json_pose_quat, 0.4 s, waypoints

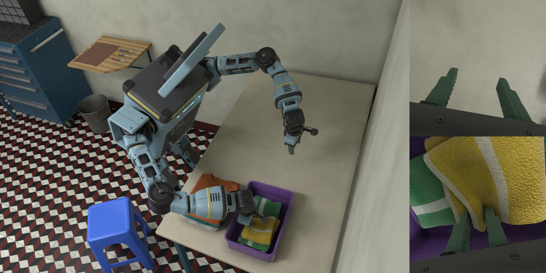R 584 -186 829, -4 24 -97, 16 -96 -25, 23. L 591 200 918, -1 15 -99, 3 -99 -15, 60. Base. Camera 1018 -822 2118, -49 51 -70, 80 59 -13
{"right": {"position": [0.584, -0.186, 0.829], "rotation": [0.123, -0.989, -0.081, 0.011], "gripper": 0.023}, "left": {"position": [0.591, 0.200, 0.918], "rotation": [0.075, -0.997, -0.015, 0.003], "gripper": 0.060}, "base": [0.000, 0.000, 0.000]}

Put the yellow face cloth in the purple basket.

{"right": {"position": [0.585, -0.194, 0.829], "rotation": [0.196, -0.977, -0.081, 0.017], "gripper": 0.014}, "left": {"position": [0.591, 0.199, 0.918]}}
